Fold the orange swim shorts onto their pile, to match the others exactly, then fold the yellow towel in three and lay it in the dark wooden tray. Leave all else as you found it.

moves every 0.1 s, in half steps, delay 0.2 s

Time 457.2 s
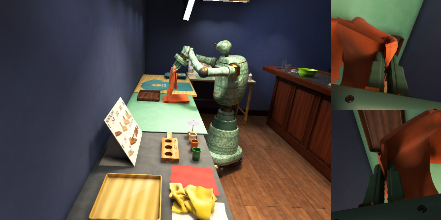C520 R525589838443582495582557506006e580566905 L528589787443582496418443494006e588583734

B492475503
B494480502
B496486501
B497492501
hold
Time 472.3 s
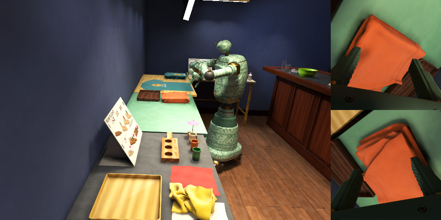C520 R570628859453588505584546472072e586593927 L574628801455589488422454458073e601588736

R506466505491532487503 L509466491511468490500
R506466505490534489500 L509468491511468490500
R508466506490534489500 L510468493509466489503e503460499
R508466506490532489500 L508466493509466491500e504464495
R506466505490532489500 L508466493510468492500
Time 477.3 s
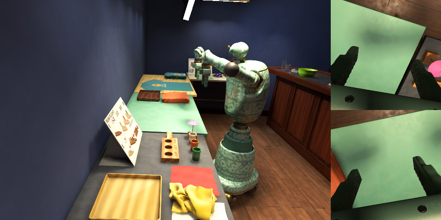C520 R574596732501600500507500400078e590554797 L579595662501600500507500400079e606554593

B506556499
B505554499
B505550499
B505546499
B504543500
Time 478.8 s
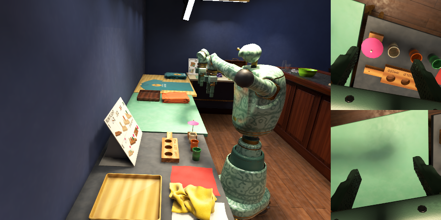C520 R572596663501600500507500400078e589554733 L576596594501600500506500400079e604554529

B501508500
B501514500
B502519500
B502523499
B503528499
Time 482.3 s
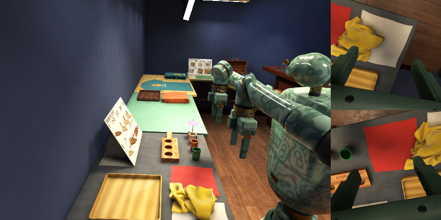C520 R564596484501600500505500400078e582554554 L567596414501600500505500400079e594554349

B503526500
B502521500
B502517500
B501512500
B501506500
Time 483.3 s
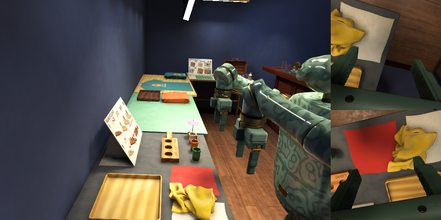C520 R563596466501600500505500400078e581554535 L566596396501600500505500400079e593554330

hold
R487522518500500500506 L511520529500500500507
R473546534500502500510 L521542556500502500513
R466556541 L523550570
R466556541500502500503 L523550570500502500506
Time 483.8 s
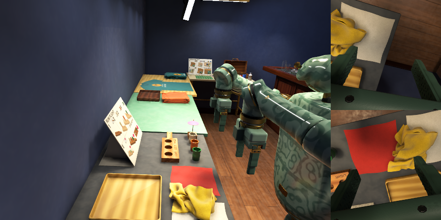C520 R562597467501600500505500400084e581556536 L567597398501600500505500400086e592554331

R468554541502502501500 L527548567
R469554539501504503505 L527548565502502501506e465530552
R468554541 L525550566502504501500
R468554541500502500503 L524550568502504501506
R468554541e509548515 L524550568
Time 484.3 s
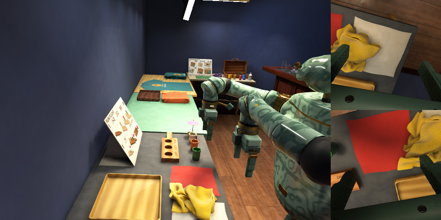C520 R554611477501600500503500400096e583568543 L573610415501600499503499400104e582559345

R470550537502502501500 L523544561
R483530523 L516528538500502500500
R495510506
R501500498499500502500
hold
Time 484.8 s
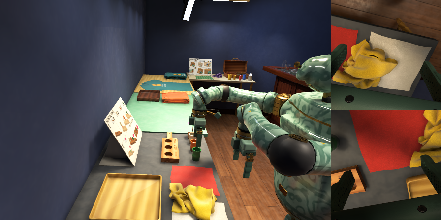C520 R545626487501600500501500400099e585579547 L579623432500600499501499400110e576565360

hold
R496502498500484500497 L497502503500508500497
R492506494500468500500 L494506504500516500494
R490510493500464500500 L492506503502518501500
R490510493500464500497 L492506503502518501496
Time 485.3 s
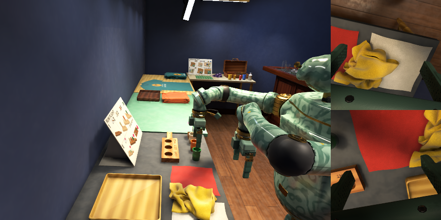C520 R545626487501600500506500400096e585580547 L579623432501600499498500400107e576566360

R492508494500462500500 L492506503500518500500
R492510494500462500497 L493508506500518500497e496522509
R490510493499462502500 L493508506500518500500
R490510493501462503500 L492506503500520500497
R492508494502464501500 L492504503500520500500
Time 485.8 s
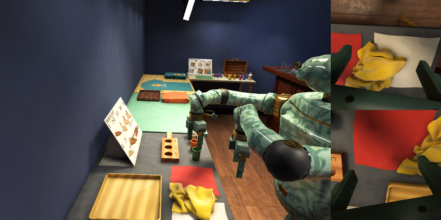C520 R542629485501600500540499408090e583584544 L577625434500600500481500402097e575570361

R492508494500464500496 L494506504500518500497
R492510494500462500500 L494508504500518500500
R490510493499462502500 L492508503500518500497
R491510491499464502500e495524487 L492506503502518501500
R492510494500464500495e495524487 L493506506502518501497
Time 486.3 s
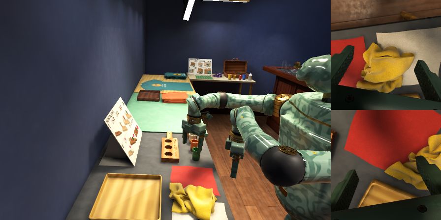C520 R539632483501600500570499428086e581588541 L574627435501600500463500407091e574574362

R492510494500464500500e495520487 L493506506499518502500
R490510493500462500500 L494508504499520502496
R490508493500462500500 L494506504500520500500
R492508494499464502496 L492506503500518500497
R492510494501464503500 L492506503500518500500
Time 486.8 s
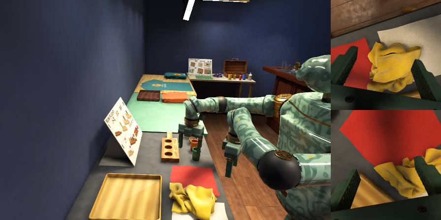C520 R536635482501600500590499457081e580593537 L572629436500600500447500415081e574578364

R492510494502462501500 L494506504500518500497e500522504
R492510494500462500500 L494506504500518500500
R490508493500462500495 L494508504500518500500
R490512493500464500500 L493508506502518501500
R493514492499464502500 L494508504502520501495
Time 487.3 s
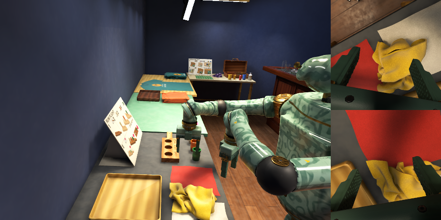C520 R534638480501600500600499492077e579597534 L570631437501600500433500426075e574583365

R493514490499462502500e499526482 L494508504500520500500
R493514490500462500496e500526480 L494508504500518500500
R493512490500464500500e498522481 L494510504499518502500
R493512492501464503497 L493510501499518502496
R493514492499462502500 L494508504500518500500
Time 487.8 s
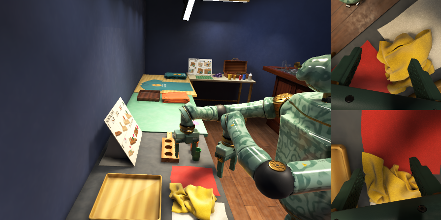C520 R531641478501600500596499527068e579603529 L568634438501600500421501439070e574587366

R493514492500462500500 L494508504500518500500
R493514490500464500500 L494508504500518500500
R493514490500464500496 L494508504502518501495
R491514491500462500500 L494508504502520501500
R493514490499462502500 L494508504500520500500
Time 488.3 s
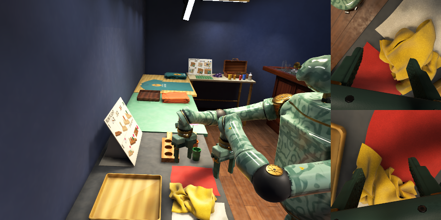C520 R529645475501600500581499559065e578608525 L566636439501600499411500454066e574591368

R493514492501462503500 L494508504500518500500
R493512492499462502495e503520475 L494510504500518500496
R493514490500464500500e503520475 L495510502500518500500
R493514490500464500500e502516477 L494508504500518500500
R493514492500462500500 L494508504502518501500
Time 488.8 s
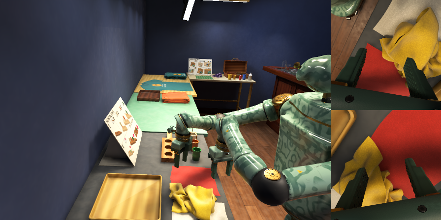C520 R526649473501600500555500584056e579613519 L564639440501600500404501470057e575595369

R491512491499462502496 L494508504501518503495e504520506
R492514490501464503500 L494510504499518502500e505520509
R493514490502464501500 L494508504500520500500e503514508
R493512492500462500500 L494508504500520500500e504514506
R493512492499464502500 L497508503500518500500
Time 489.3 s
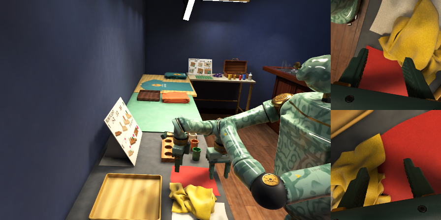C520 R524654471501600500523500597052e579617513 L562642441501600500401501487052e576599371

R496508494499478502500 L497504503
R501502498500494500497 L499500502500502500497
R502498501500500500500 L502500501500500500497
hold
hold
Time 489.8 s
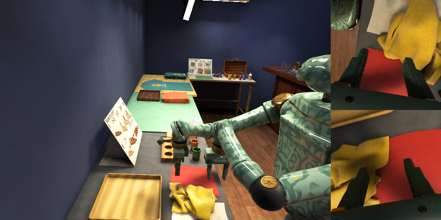C520 R523656469501600500499500600052e579618510 L560643442501600500400501499052e576602373

hold
R501510498 L497508503500486500500
R501518498502500501500 L495518506500472500500
R500522500 L494522508500466500500
R500522500503500499500 L492522507499464502497
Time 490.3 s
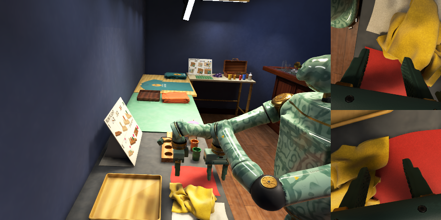C520 R523658469501600500499500600049e579619510 L560645442501600500400501492049e576602373

R501522498504500500500 L492522507499464502500
R501522498 L494522508500466500500e505514509
R501522498 L494522508500466500500
R500520500502500501500 L494522508500468500500
R500518500 L497522503502480501500
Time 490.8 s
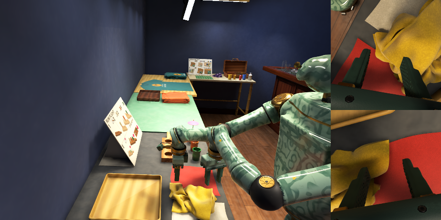C520 R523663469501600503499497600049e580621507 L558650444501600500407501463046e577604375

R500518500 L500520500
R501516498 L503520499
R500516500 L502520501
R502516501 L500522500
R502516501 L500522500
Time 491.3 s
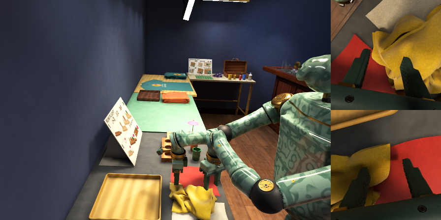C520 R522669468501600504499496600049e581623506 L557656445501600500414501449046e578607376

R500516500 L503522499
R501514498 L503520499
R501508498 L500512500
L500502500
R502500501
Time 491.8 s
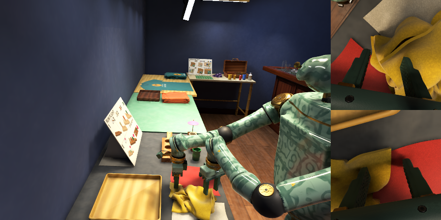C520 R522674468501600504499496600049e582624506 L557663445501600500414501449046e580611376

hold
hold
R500502500
R500506500
hold
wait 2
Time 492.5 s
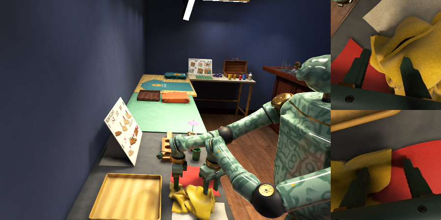C520 R522675468501600503499497600049e582624506 L557663445501600500414501449046e580611376

R502502501
R502504501
R500504500
hold
hold
L500504500
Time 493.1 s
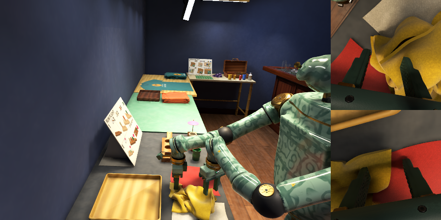C520 R522675468501600503499497600049e583624506 L557663445501600500414501449046e580611376

R502500501502500501494 L500506500498500499494
R501500498 L500504500
R501502498500500500494 L500500500500500500493
R501500494 L500500500
R500500496500500500494 L500500500500500500494
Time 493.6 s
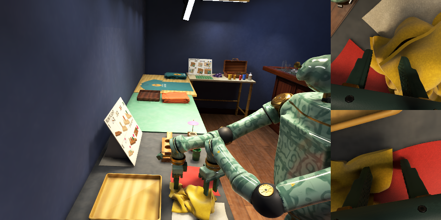C520 R522675468501600503499497600038e583624505 L557664445501600500414501449034e580612377

R501500494
R502500495502500501490 L500498500500500500492
R502500492502500501490
R501502494500500500495 L498500499500500500495
R502500492
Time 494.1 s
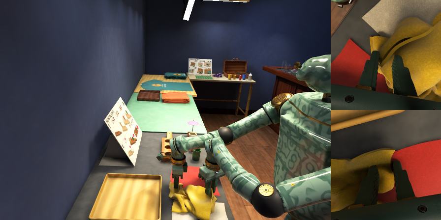C520 R523675467501600503499497600022e582624505 L557664445501600500414501450020e580612377

R502500492500500500493 L500500500500500500494
R500500491
R501500494500500500497 L500498500500500500497
R502500492
R502500492
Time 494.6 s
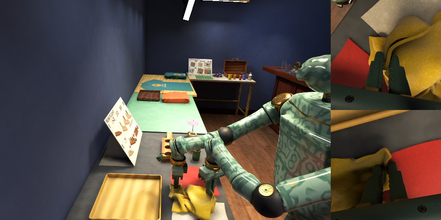C520 R522675465501600504499496600006e582624503 L556664445501600500414501450006e580612377

R502500492 L501500498
R501500494
hold
L500498500
hold
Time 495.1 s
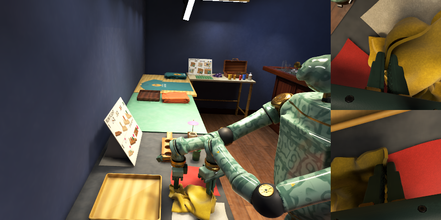C520 R523675464501600504499496600006e582624502 L556664445501600500414501450006e580612377

hold
L500500500
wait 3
R500484500498502499500 L501484498
R500466500497504501500 L501470498499502502500
R500458500497504501500 L501466498
R501458503498504499500 L502466501500504500500
R499458502498504499500 L500466500
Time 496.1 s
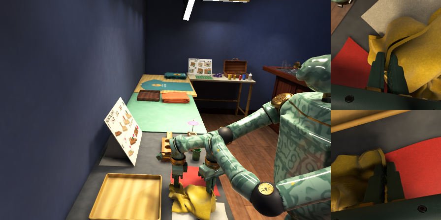C520 R522672464500600503501497600006e581623503 L556661445501600500413500450006e579610376

R500458500498506499500e493490501 L501466498500502500500e495486498
R500458500496506498500 L501466498500502500500
R500460500 L501468498
R501476503498502499500 L500480500500502500500
R502492501500502500500
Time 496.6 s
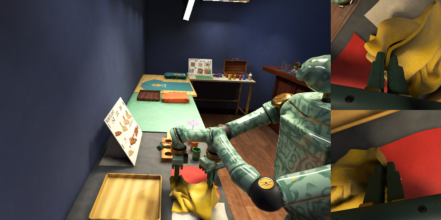C520 R522660464501600501505499600006e579620504 L556652445500600500412500452006e577605376

hold
hold
hold
hold
hold
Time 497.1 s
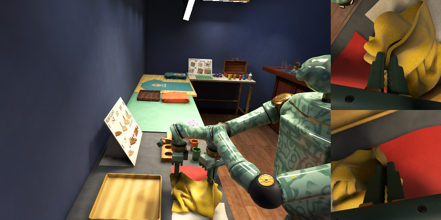C520 R522657464501600500506500600006e579619505 L556649445500600500412500453006e577603376

hold
hold
L502516501500498500500
L502532501
L500538500500498500500
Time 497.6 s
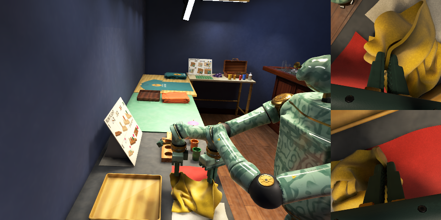C520 R522657464501600500506500600006e579619505 L556650445501600500412500453006e577603376

L502538501500498500500
L502538501499496502500
L502536501
L502522501
L502508501500500500506
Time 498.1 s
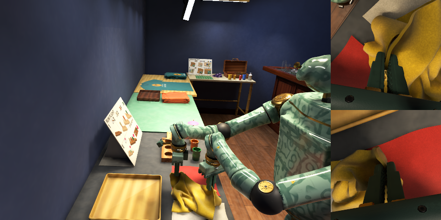C520 R522657464501600500506500600006e579619505 L556660445501600500413500450006e579609377

hold
L500498500
hold
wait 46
L502498501500500500506
hold
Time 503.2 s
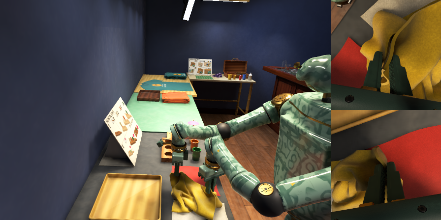C520 R522657464501600500506500600006e579619505 L556663445500600500414500450012e580611377

hold
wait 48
L500496500
L500494500
hold
hold
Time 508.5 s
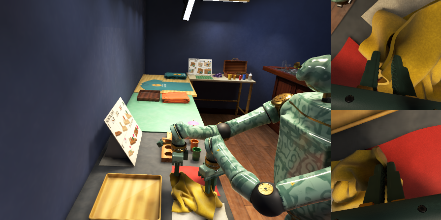C520 R522657464501600500506500600006e579619505 L556662445501600500414500450018e580611377

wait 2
L503496499
L503492499
L502490501
L502490501
L502490501
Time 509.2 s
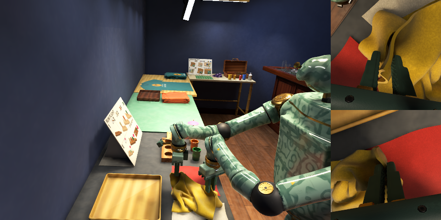C520 R522657464501600500506500600006e579619505 L556661445501600500414500450018e579610377

L502492501
L502494501
hold
hold
hold
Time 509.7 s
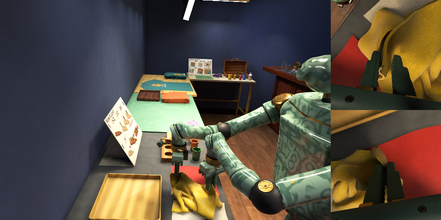C520 R522657464501600500506500600006e579619505 L557659445501600500414500450018e579609377

L500500500500500500495
hold
L502500501
hold
L502498501502500501496
L502500501
L503500499500500500497
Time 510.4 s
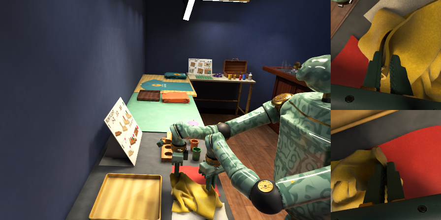C520 R522657464501600500506500600006e579619505 L557659445501600499414500450013e579609377

L503500499
L502500501500500500504
hold
L500498500500500500495
L502498501
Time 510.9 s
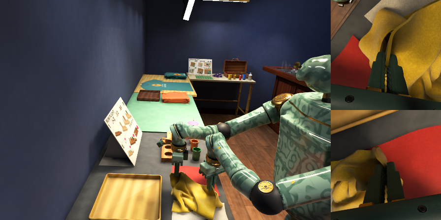C520 R522657464501600500506500600006e579619505 L557659445500600500414500450005e579609377

L502500501
hold
hold
hold
hold
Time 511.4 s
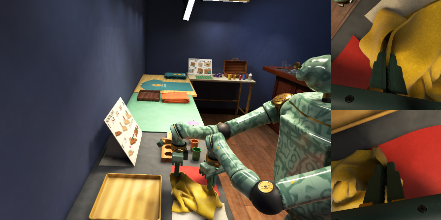C520 R522657464501600500506500600006e579619505 L557659446500600500414500450003e579609377

hold
R502482501500508500500 L500480496500502500500
R503466503500516500500 L499460493500506500500
R503458503500520500500 L498452490500508500500e490474493
R504460502500520500500 L499454493500508500500e492476494
R502460501500520500500e486462522 L499454493500508500500e492472494
R503460503500520500500 L497454492498508499500e490468493
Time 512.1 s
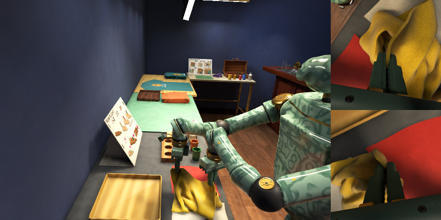C520 R522651465501600500518500598006e577616507 L556651444500600500411500453003e577605375

R503458503500518500500 L497454492498508499500e492468494
R504460502498518499500 L498454490500508500500
R504458502498520499500e488458517 L500452491500506500500
R503462503501518498500e488454521 L499456493500506500500
R502476501500512500500e492470512 L499474497
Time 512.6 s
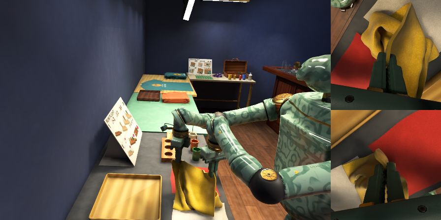C520 R523640465500600500535500594005e574607511 L556639442500600500408500460003e575597373

R502492501500504500495 L501492498
L501498498500502500500
hold
L502500501
hold
